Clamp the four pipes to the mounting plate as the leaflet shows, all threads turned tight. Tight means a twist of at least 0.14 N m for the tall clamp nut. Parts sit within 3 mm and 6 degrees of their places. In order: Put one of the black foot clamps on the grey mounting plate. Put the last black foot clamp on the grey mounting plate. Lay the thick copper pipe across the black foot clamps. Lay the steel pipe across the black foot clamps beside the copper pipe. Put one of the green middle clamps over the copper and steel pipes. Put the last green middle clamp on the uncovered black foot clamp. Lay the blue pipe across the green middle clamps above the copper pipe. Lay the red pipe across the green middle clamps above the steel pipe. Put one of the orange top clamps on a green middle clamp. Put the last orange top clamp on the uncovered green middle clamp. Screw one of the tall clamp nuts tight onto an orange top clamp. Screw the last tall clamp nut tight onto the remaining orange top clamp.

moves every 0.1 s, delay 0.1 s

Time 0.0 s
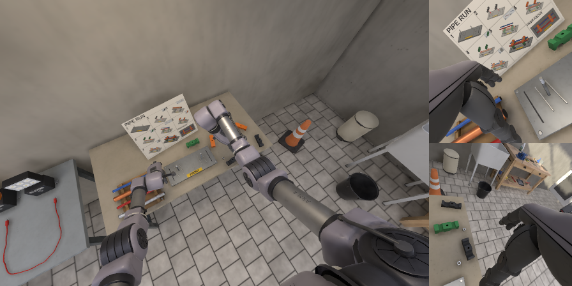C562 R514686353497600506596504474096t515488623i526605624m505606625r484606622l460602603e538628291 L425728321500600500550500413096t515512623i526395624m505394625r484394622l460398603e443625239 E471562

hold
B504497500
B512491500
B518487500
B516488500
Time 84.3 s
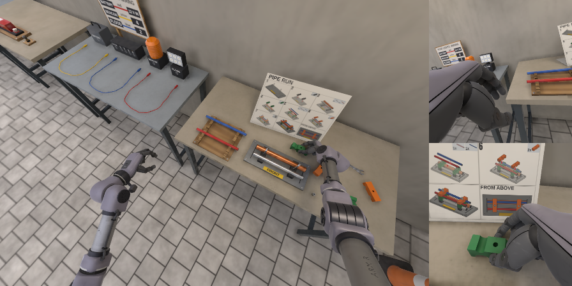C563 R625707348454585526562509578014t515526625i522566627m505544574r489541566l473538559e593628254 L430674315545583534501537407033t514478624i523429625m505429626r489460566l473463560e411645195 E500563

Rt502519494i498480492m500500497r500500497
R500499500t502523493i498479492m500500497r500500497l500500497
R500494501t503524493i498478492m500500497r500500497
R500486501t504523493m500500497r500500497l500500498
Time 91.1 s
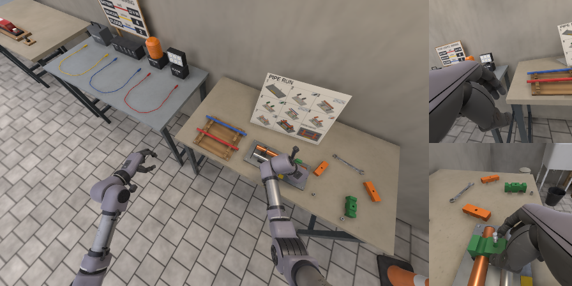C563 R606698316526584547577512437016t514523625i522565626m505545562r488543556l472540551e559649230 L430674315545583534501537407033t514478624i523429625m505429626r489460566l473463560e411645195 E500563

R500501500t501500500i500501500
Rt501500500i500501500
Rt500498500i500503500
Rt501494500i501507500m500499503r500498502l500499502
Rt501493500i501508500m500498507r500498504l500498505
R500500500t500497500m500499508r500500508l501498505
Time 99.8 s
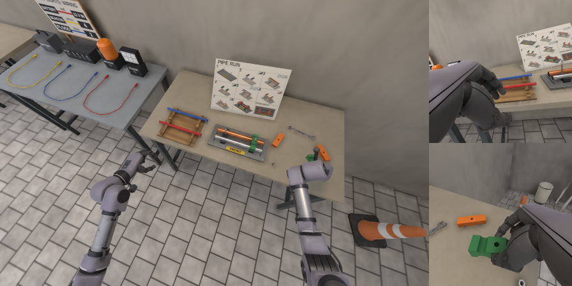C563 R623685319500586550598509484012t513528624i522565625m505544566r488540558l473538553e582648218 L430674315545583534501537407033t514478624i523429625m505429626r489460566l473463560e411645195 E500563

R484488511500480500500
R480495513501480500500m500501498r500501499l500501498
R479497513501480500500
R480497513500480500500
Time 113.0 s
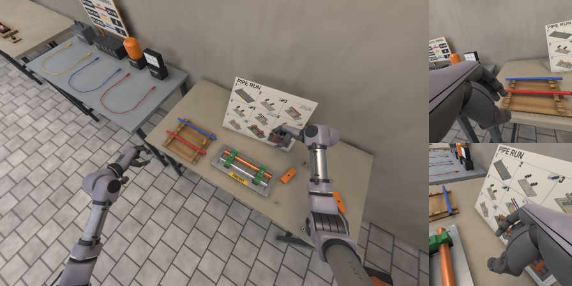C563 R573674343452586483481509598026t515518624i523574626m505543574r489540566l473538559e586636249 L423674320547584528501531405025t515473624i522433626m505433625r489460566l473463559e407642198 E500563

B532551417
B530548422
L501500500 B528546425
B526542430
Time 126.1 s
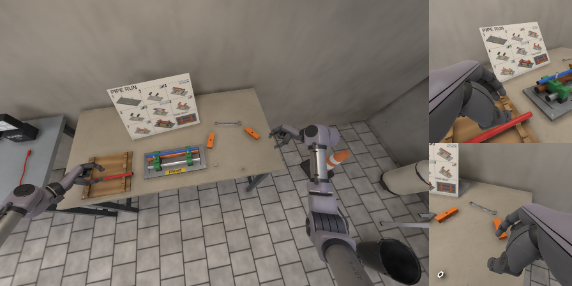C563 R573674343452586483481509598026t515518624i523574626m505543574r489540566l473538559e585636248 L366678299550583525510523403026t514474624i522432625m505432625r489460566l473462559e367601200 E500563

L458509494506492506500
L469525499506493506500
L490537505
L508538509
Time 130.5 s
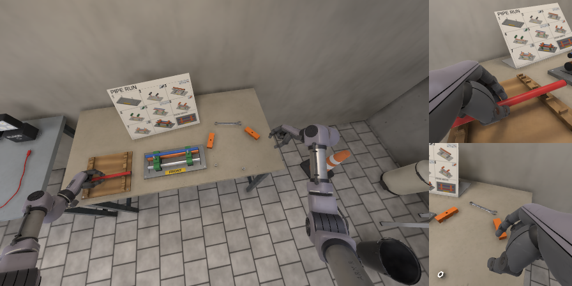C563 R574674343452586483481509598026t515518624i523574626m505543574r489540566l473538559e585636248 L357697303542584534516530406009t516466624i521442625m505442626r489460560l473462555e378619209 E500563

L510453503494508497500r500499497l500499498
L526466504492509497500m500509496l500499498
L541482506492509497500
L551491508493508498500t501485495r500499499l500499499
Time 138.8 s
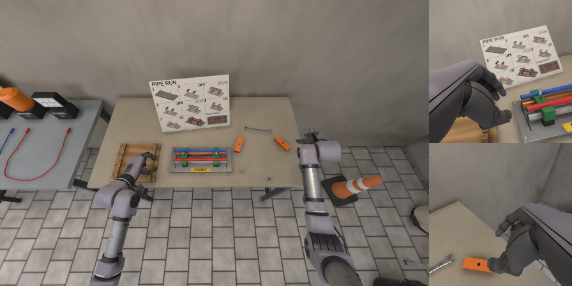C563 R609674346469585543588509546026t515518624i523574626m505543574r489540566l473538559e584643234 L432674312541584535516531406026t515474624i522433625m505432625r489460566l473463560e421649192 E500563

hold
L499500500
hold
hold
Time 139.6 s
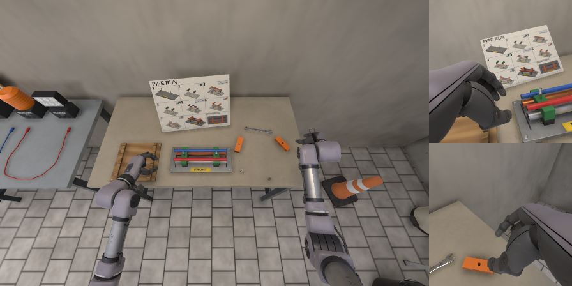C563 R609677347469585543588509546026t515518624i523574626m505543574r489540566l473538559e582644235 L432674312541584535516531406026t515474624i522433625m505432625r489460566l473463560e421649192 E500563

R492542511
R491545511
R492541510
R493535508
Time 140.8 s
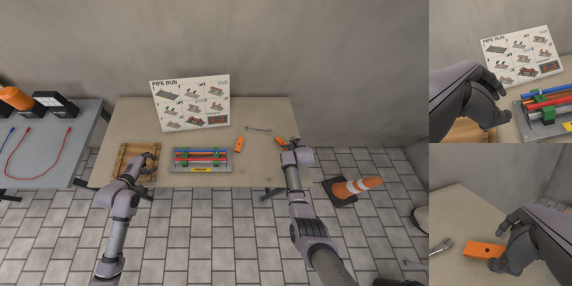C563 R604703353469585543588509546026t515518624i523574626m505543574r489540566l473538559e573641245 L432674312541584535516531406026t515474624i522433625m505432625r489460566l473463560e421649192 E500563

R494516509
R494514508
R496511505
R498506503
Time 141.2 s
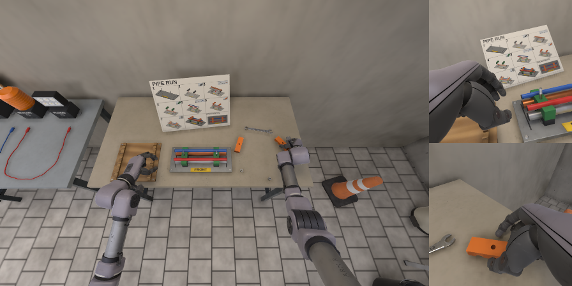C563 R602709357469585543588509546026t515518624i523574626m505543574r489540566l473538559e571638252 L432674312541584535516531406026t515474624i522433625m505432625r489460566l473463560e421649192 E500563

R499503501
hold
hold
hold
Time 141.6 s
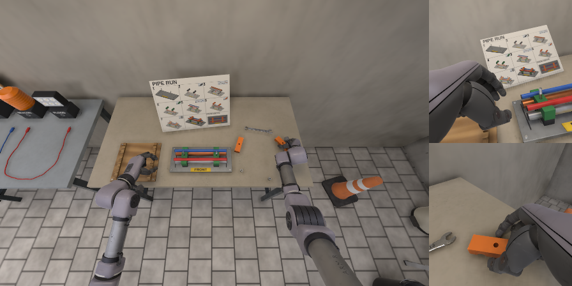C563 R601710357469585543588509546026t515518624i523574626m505543574r489540566l473538559e571637253 L432674312541584535516531406026t515474624i522433625m505432625r489460566l473463560e421649192 E500563

hold
hold
R501500500
R502500500
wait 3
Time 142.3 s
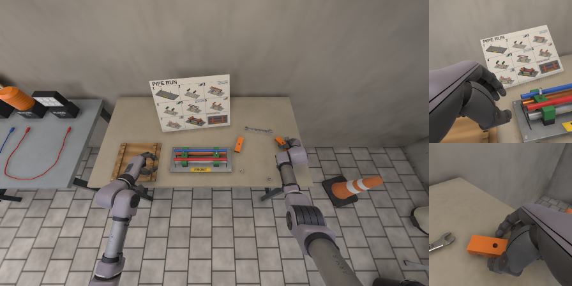C563 R602710357469585543588509546026t515518624i523574626m505543574r489540566l473538559e571637253 L432674312541584535516531406026t515474624i522433625m505432625r489460566l473463560e421649192 E500563

Rt500504500i500496500
Rt500507500i499492500
Rt500510500i499490500
Rt500511500i499489500
Ri500498500
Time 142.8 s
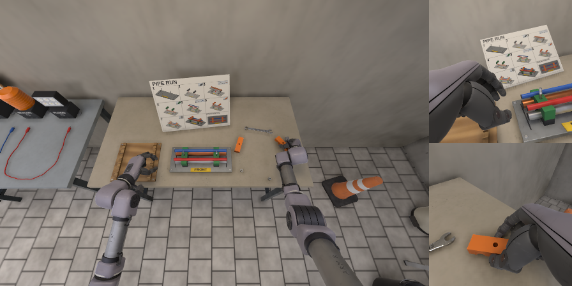C563 R602710357469585543588509546014t515525625i522566627m505543574r489540566l473538559e571637253 L432674312541584535516531406026t515474624i522433625m505432625r489460566l473463560e421649192 E500563

Rt501507498i499491497m500500499l500500499
Rt502514495i498482493m500500497r500500497l500500497
Rt503520493i498475490
R500495500t503522493i498477491m500500497r500500497l500500498
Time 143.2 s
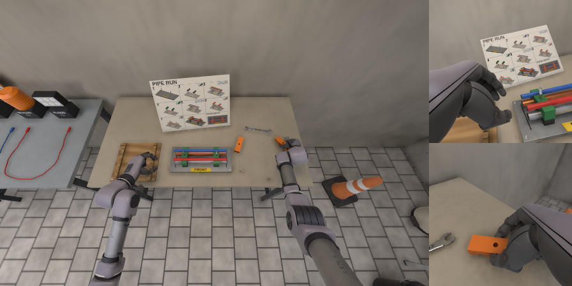C563 R602710357469585543588509546013t514526624i522564626m505543571r489540563l473538557e571637253 L432674312541584535516531406026t515474624i522433625m505432625r489460566l473463560e421649192 E500563

R500486500t504523493i498477491m500500497r500500497l500500498
R500475500500502500500m500500497l500500498
R499463500500507500500m500500497r500500497l500500498
R499456499500512500500
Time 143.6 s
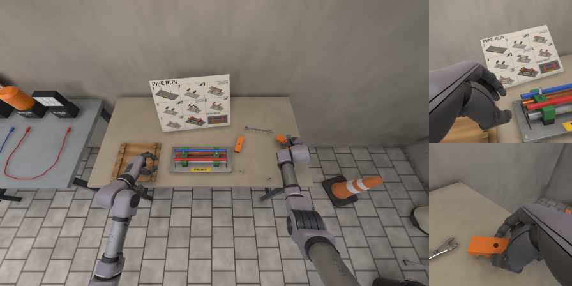C563 R602703357470585544589509544012t513526624i522564626m505543568r489540561l473538555e571639250 L432674312541584535516531406026t515474624i522433625m505432625r489460566l473463560e421649192 E500563

R498453498500516500500m500500497r500501497l500501498
R499459496500517500500
R499466493500517500500
R500474488500517500500t506523493m500501498r500501499l500501498
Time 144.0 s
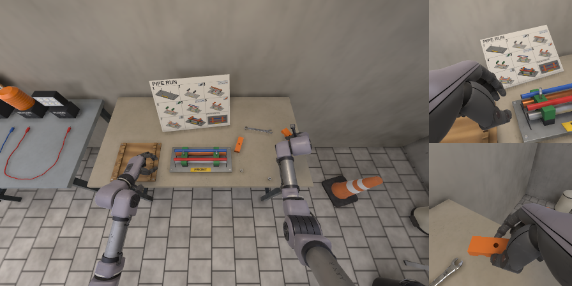C563 R602684355482585550597509521012t513526624i522564626m505543565r488541557l473539553e568642246 L432674312541584535516531406026t515474624i522433625m505432625r489460566l473463560e421649192 E500563

R500481483500518500500
R500487483500517500500
R500490484500516500500m500501499r500501499l500501499
R500492487500513500500
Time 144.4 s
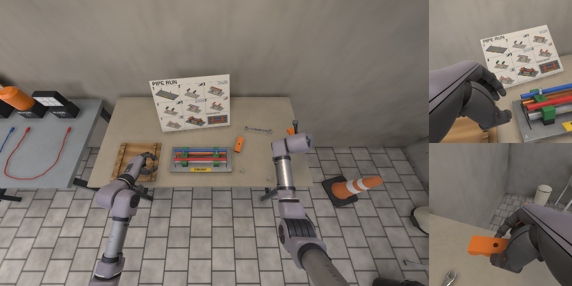C563 R603677349494584553600509497013t514526624i522564626m505545563r488542556l472540551e565643244 L432674312541584535516531406026t515474624i522433625m505432625r489460566l473463560e421649192 E500563

R500494489499510500500
R501495493499507500500
R501497497
hold
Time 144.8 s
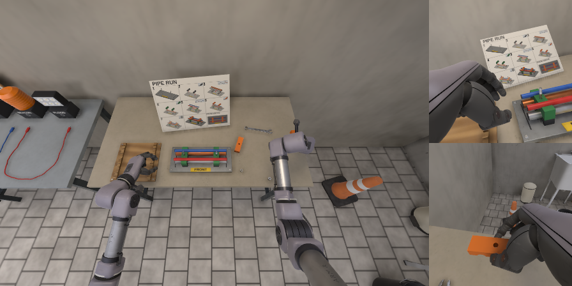C563 R603675345500585553599509486013t514526624i522564626m505545563r488543556l472540550e563644244 L432674312541584535516531406026t515474624i522433625m505432625r489460566l473463560e421649192 E500563

hold
hold
B498505500
B496514500
B493525500
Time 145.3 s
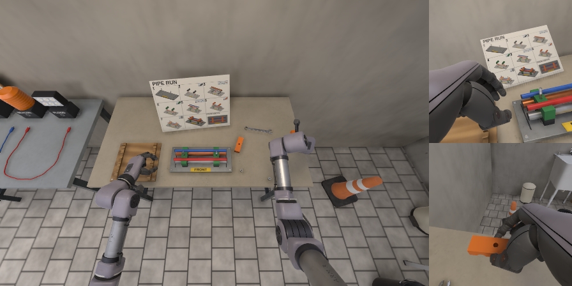C563 R603675346500585553599509487013t514526624i522564626m505545563r488543556l472540550e564644244 L433674312541584535516531406026t515474624i522433625m505432625r489460566l473463560e422649192 E500563

B490536500
B487545500
B485553500
B484559500
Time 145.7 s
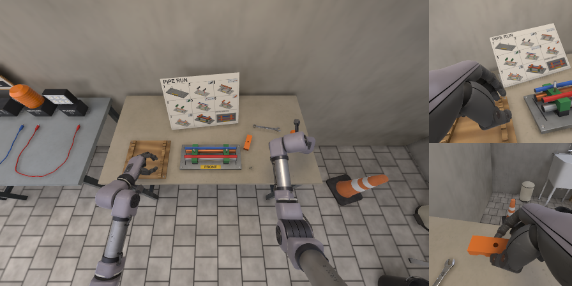C563 R603675345499585553599509487013t514526624i522564626m505545563r488543556l472540550e563644244 L432674312541584535516531406026t515474624i522433625m505432625r489460566l473463560e421649192 E500563

B482565499
B481568499
B480569500
B481567500
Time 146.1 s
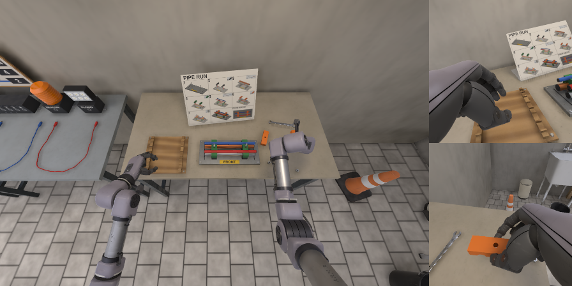C563 R603675345499585553599509487013t514526624i522564626m505545563r488543556l472540550e567644245 L432674312541585535516531406026t515474624i522433625m505432625r489460566l473463560e425649193 E500563

B481567500
B483563500
R500500500 B484557500
B487548500
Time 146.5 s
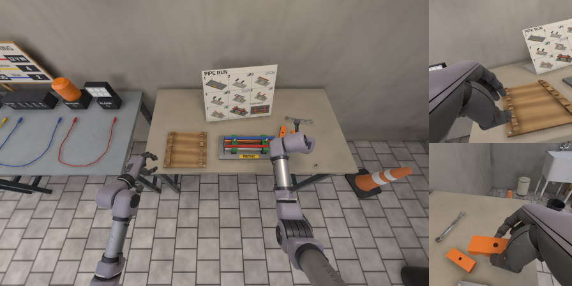C563 R602675345499585553599509486013t514526624i522564626m505545563r488543556l472540550e564644244 L432674312540585535516531406026t515474624i522433625m505432625r489460566l473463560e422648192 E500563

B488541499
B491532500
B494521500
B497510500
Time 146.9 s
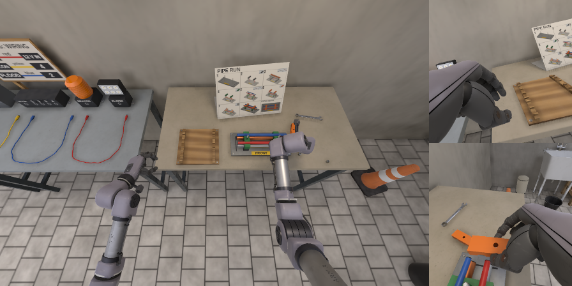C563 R603675345499585553599509486013t514526624i522564626m505545563r488543556l472540550e563644244 L432674312541585535516531406026t515474624i522433625m505432625r489460566l473463560e421648192 E500563

Rt506524493
hold
hold
hold
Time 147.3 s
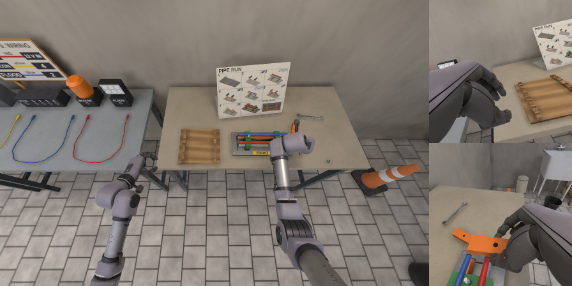C563 R603675345500585553599509486013t515526624i522564626m505545563r488543556l472540550e563644244 L432674312541584535516531406026t515474624i522433625m505432625r489460566l473463560e421649192 E500563

hold
hold
R493502506
R485505513
R476507521500501501500
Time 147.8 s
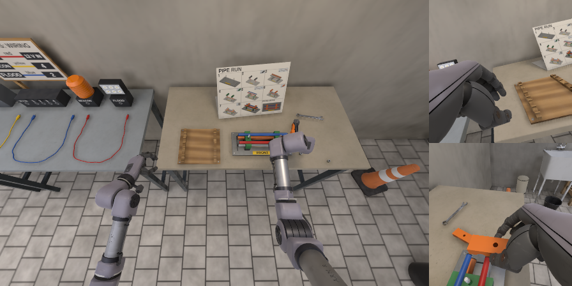C563 R602675346500585553599509486013t515526624i522564626m505545563r488543556l472540550e562643244 L432674312541584535516531406026t515474624i522433625m505432625r489460566l473463560e421649192 E500563

R473508525500502501500
R476509522
R483509515
R491508507500500501500
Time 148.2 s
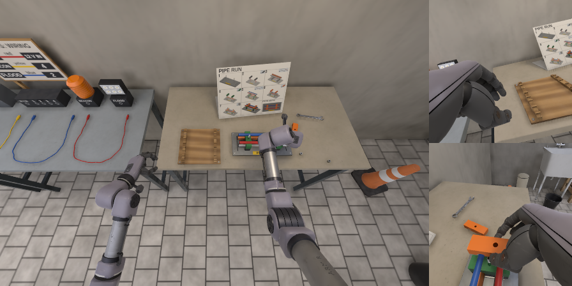C563 R591679356500585553598510485013t515526624i522564626m505545563r488543556l472540550e555638254 L432674312541584535516531406026t515474624i522433625m505432625r489460566l473463560e421649191 E500563

R497507503
R500506501
R500506500
R500505500
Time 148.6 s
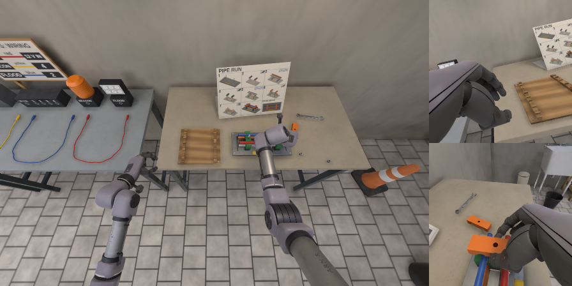C563 R590682357499585553598511485013t515526624i522564626m505545563r488543556l472540550e554637255 L432674312541584535516531406026t515474624i522433625m505432625r489460566l473463560e421649192 E500563

R500504500
hold
R500501499
hold
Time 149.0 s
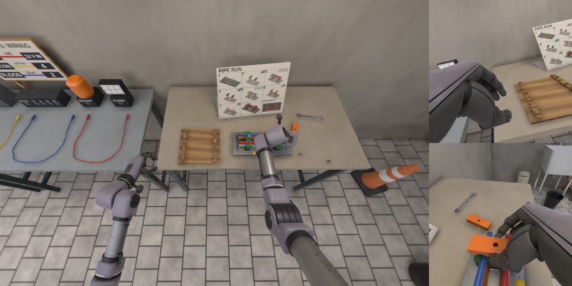C563 R590684357499585553598511485013t515526624i522564626m505545563r488543556l472540550e554637255 L432674312541584535516531406026t515474624i522433625m505432625r489460566l473463560e421649192 E500563

hold
R500507500
R500515500
R500519500
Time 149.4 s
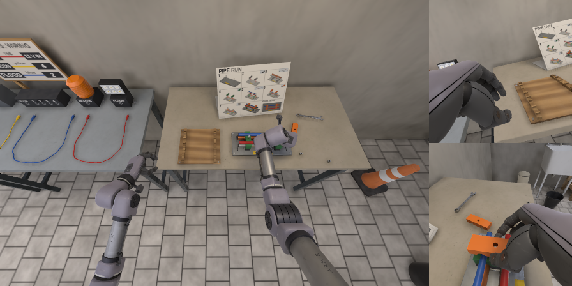C563 R590685357499585553598511485013t515526624i522564626m505545563r488543556l472540550e554637255 L432674312541584535516531406026t515474624i522433625m505432625r489460566l473463560e421649192 E500563

R500519500
R500514500
R500508500
R500503500
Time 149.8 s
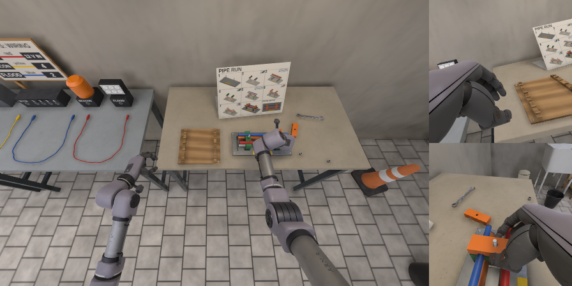C563 R590692357499585553598511485013t515526624i522564626m505545563r488543556l472540550e555636256 L432674312541584535516531406026t515474624i522433625m505432625r489460566l473463560e421649192 E500563

hold
hold
Rt502512497i499488496
Rt500501500i500499500
Rt500499500i500501500
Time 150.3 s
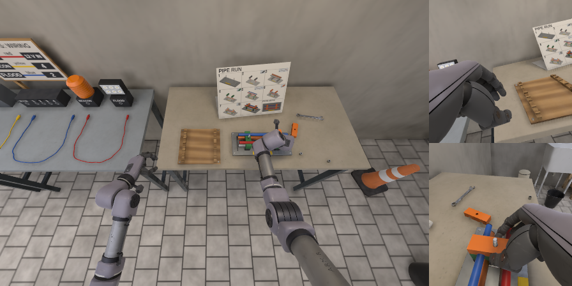C563 R590693357499585553598511485014t515526624i522565626m505545563r488543556l472540550e555636256 L432674312541584535516531406026t515474624i522433625m505432625r489460566l473463560e421649192 E500563

hold
Rt501500500i500501500
Rt500499500
Rt500496500i500505500m500500501
Rt500493500i501508500m500499505r500498505l500499504
Rt500495500m500499506r500499505l500499505
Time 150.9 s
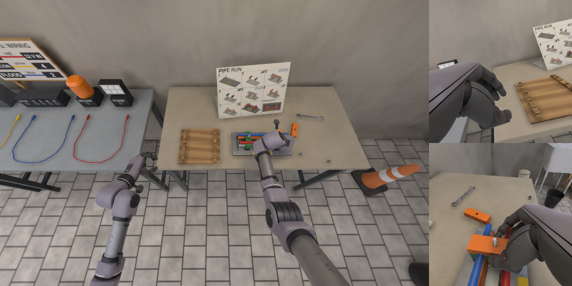C563 R590693357499585553598511485019t515522625i522568626m505545563r488543556l472540550e555636256 L432674312541584535516531406026t515474624i522433625m505432625r489460566l473463560e421649192 E500563

Rt500498500m500500506r500500506l500499505
Rm500500506r500499505l500499504
Rm500499505r500499504l500499504
R500496498r500499503l500499503
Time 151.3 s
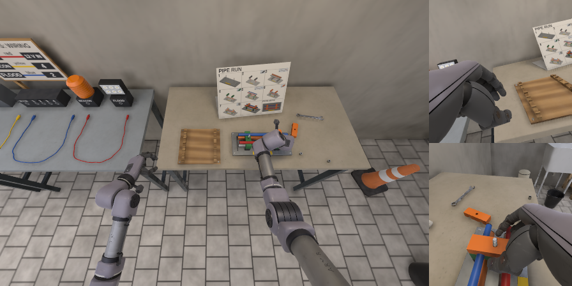C563 R590693357499585553598511485026t515518625i523575626m505544572r489541564l473538557e555636256 L432674312541584535516531406026t515474624i522433625m505432625r489460566l473463560e421649192 E500563

R500488496
R500481488m500500501
R500476478
R504478468500502500500
